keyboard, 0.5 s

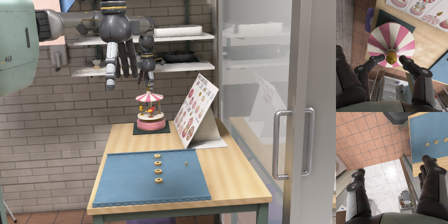R -125 148 864, 0 100 0, 12 0 99, 126, tips 0 -75 145, 23 74 147, 0 74 147, -23 74 147. L -112 368 1811, 0 100 -1, 37 -1 -93, 32, tips 0 26 145, 23 -103 129, 0 -24 147, -23 -101 130. Base. Camera 591, -1 27 96, 100 4 0

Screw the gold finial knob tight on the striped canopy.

L> a1 e26 x12 thumb 0 -7 0 middle 0 6 0
